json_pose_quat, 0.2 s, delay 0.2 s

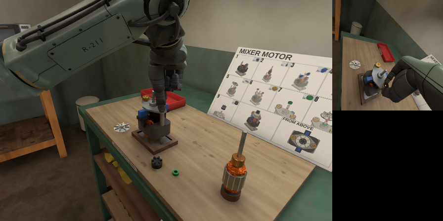R 650 83 157, 1 -1 -100, 44 90 0, 4, tips 19 38 148, 22 71 150, 8 53 77, -13 50 69. Camera 524 -346 350, 27 86 -43, 96 -29 2
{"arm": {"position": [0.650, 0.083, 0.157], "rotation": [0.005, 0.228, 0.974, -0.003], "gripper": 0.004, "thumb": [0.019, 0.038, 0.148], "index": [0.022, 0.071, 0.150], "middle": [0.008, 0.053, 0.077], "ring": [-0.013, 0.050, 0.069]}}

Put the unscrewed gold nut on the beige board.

{"arm": {"position": [0.650, 0.083, 0.160], "rotation": [-0.001, 0.106, 0.994, 0.000], "gripper": 0.000, "thumb": [0.022, 0.053, 0.144], "index": [0.024, 0.056, 0.145], "middle": [0.009, 0.055, 0.076], "ring": [-0.013, 0.052, 0.068]}}
